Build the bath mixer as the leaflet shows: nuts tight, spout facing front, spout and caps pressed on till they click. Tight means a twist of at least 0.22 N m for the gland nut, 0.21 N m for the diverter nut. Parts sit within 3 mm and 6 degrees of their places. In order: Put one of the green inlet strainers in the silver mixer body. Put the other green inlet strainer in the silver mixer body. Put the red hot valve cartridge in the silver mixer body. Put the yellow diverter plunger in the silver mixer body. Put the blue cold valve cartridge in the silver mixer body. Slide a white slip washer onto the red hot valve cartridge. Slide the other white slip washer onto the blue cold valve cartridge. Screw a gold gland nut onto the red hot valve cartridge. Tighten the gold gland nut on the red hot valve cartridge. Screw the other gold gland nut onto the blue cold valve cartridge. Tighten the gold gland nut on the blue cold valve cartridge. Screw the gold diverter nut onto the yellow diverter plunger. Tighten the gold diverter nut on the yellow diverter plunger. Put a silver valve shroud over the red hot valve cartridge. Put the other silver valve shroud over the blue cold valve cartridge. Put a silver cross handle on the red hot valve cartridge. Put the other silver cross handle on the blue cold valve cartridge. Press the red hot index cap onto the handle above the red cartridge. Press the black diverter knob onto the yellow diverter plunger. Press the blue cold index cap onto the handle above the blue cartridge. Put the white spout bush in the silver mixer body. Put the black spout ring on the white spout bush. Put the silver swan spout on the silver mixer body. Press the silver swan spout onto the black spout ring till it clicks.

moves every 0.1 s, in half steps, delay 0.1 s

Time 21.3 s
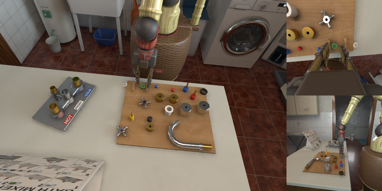C553 R510659390501600501401501512035e524500441

R500510504
hold
hold
hold
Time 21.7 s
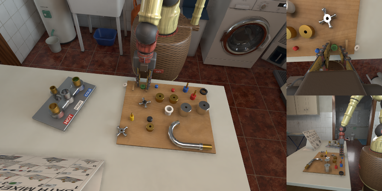C553 R510662390501600500400501508031e523502438

hold
R501500502
R501502502
R499504503
R498504501
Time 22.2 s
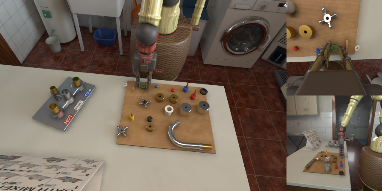C553 R510663390501600500400501508031e523502438

R498502501
R500502500
R501498502
hold
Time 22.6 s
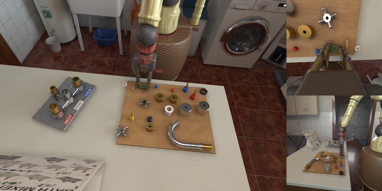C553 R510663390501600500400501508031e523502437

hold
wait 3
R498498501500498500486
hold
hold
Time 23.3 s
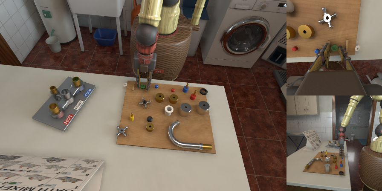C553 R510663390501600500400501507031e523502437

hold
hold
hold
hold
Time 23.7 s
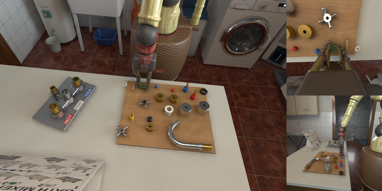C553 R510663390501600500400501507024e523502437

hold
R501496502500500500493
hold
hold
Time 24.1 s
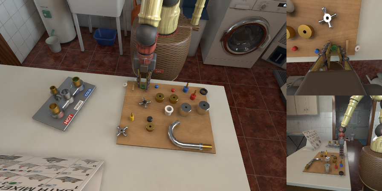C553 R510663390501600500400501507023e523502437

hold
R496484502
R493470499
R477458492
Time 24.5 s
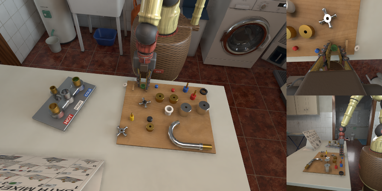C553 R509661389501600500400501507023e523502438

R455456481500502500500
R426460465496504500500
R402470455494506501500
R392476452492506502500
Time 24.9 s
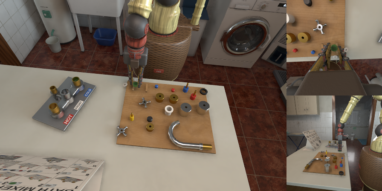C553 R498653384501600498400501509023e521499442

R388476450492506502500
R388474450493506504500
R390472449491506505500
R390474449491506505500
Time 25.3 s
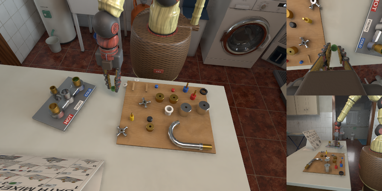C553 R473648372501600493401501514023e511501438

R390472449493506504500
R390474449493506504500
R390474449492506502500
R393474451492506502500
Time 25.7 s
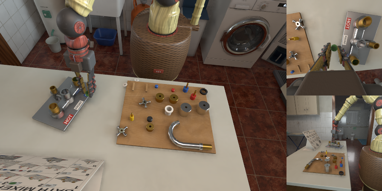C553 R449643360499599488402501518023e500506433

R398474451491506505500
R411476458493504504500
R425480464495504503500
R442486473495504503500
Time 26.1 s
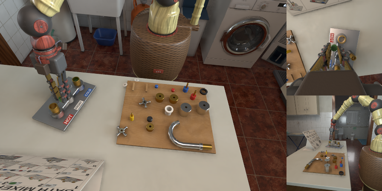C553 R428638350498599483402501521023e489512428

R460494481
R478504489496502502500
R493510495
R502508499
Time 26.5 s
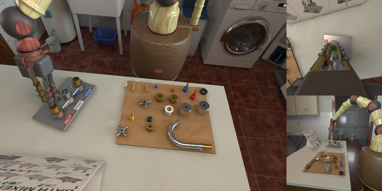C553 R419639346497598481403501523023e484517425

hold
hold
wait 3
R504494503
hold
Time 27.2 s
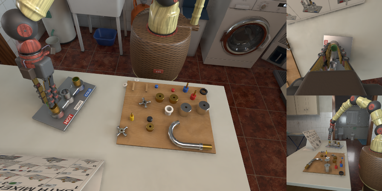C553 R419639345496598481403501523023e483517425

hold
hold
hold
R504498503
R504502503
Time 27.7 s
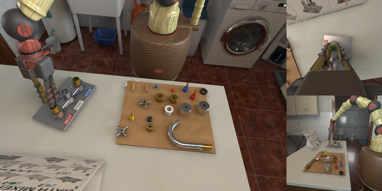C553 R420639346496598481403501523023e484517425

R504506503
R505508502
R506508503
R505508504502498499500
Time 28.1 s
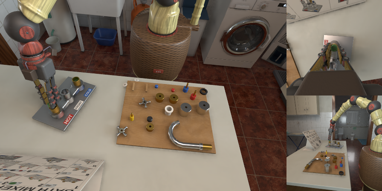C553 R420641346496598481403501523023e483518424

R502506504
R502504504502500499500
R503502505503502501500
R504500503511500499500
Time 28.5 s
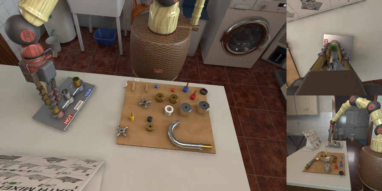C553 R420643346497598482403501523023e483519423

R502498499519500497500
R501502497522500495500
R503502496520500496500
R501502497514500497500
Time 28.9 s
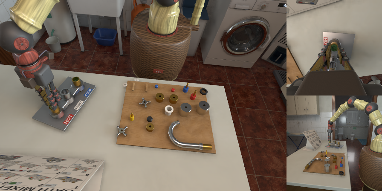C553 R420644345500600496403501523023e481523418

R503504501
R504504503
R504506503
hold
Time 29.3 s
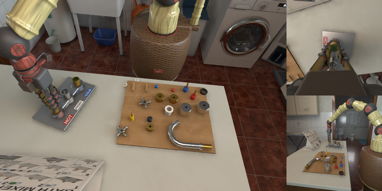C553 R420645345501600500403501523023e480526415

hold
R501498502500500500500
hold
hold
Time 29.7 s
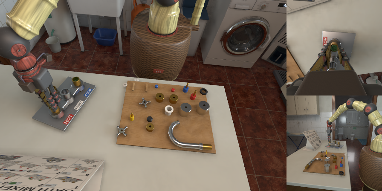C553 R420645345500600500403500523023e480526415

R503498501
R502496504
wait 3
R503496501500500500511
hold
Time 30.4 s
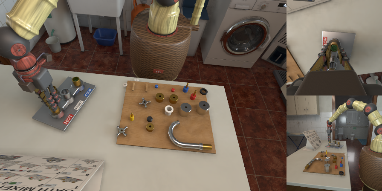C553 R420645345500600500403500523023e480526415

hold
hold
hold
hold
hold
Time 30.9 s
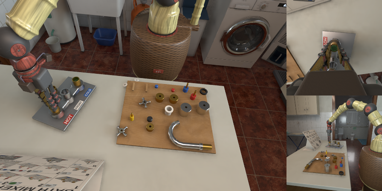C553 R420645345501600500403500523024e480526415

hold
hold
hold
R505486504
R512474505
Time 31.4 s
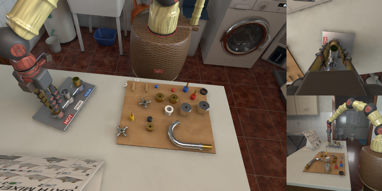C553 R420645345501600500403501523034e480526415

R532466508
R557466512
R589478517
R614492524
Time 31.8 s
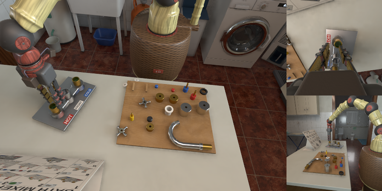C553 R426640346500600500403500523034e485520418

R629498527
R631498526501500497500
R631498526
R632500528501500497503
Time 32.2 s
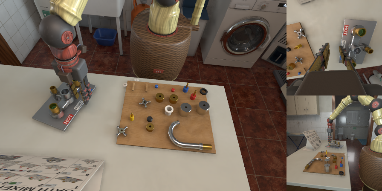C553 R449639351500600500403500523034e499510424

R634498527499500498503
R634498527
R634498527
R634500527
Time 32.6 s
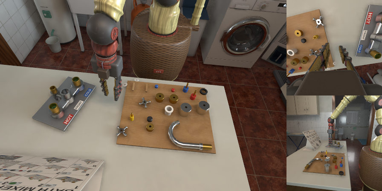C553 R481640358500600499403500523034e513503431

R634500527
R633498525
R633498525501500497500
R633500525
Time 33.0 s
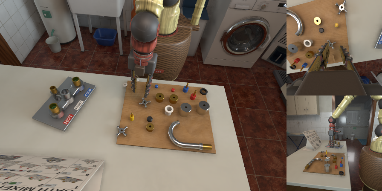C553 R510640363500600499403500523037e526498437

R631500526
R631500526
R631498526
R627498524
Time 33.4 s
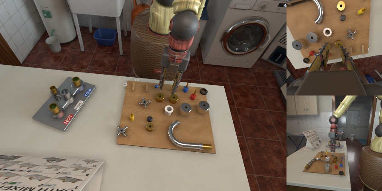C553 R538641369500600500403500523037e536496442

R615498521
R597500519
R573508517
R550518511
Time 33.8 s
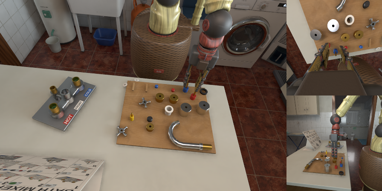C553 R563641374500600500403500523037e545496444

R525520504
R510518501
R501510502
hold
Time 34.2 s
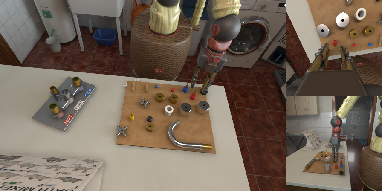C553 R571646376500600500403500523037e548498441

hold
hold
hold
R496498500
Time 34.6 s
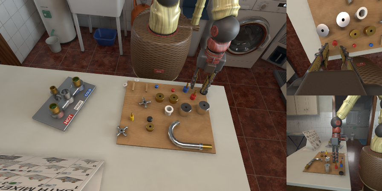C553 R571646376501600500403501523037e548498441

hold
hold
R496496502
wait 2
R498510501
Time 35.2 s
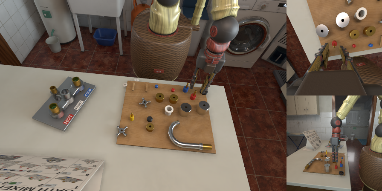C553 R570646376501600500403501523037e548498441

R499524503
R497536504
R497542504502500499500
R497542504
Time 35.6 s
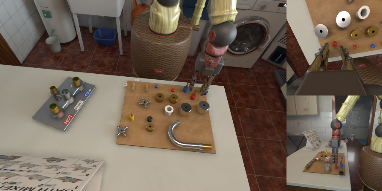C553 R570651376501600500403501523037e549501437

R499536503
R500526504
R499516503
R497506504
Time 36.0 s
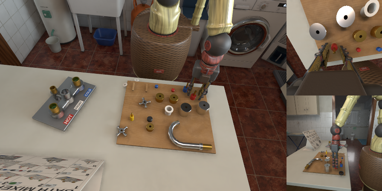C553 R570660376501600501403501523037e551505431

hold
R498496501
R498496501498500501475
hold
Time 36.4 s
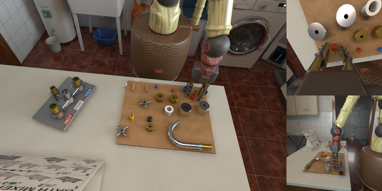C553 R570661376501600501403501523037e551505431

R499498503500500500500
hold
hold
R498496501
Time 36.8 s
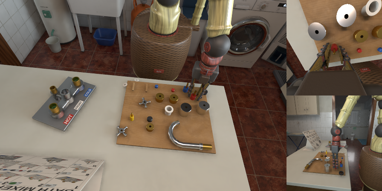C553 R570661376501600501403501523024e551505431

hold
hold
hold
hold
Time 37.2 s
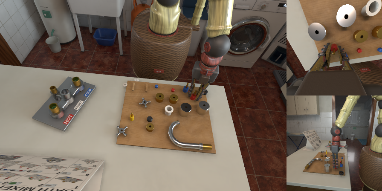C553 R570661376501600501403501523023e551505431

R496480502
R488466500
R466456496
R441458492
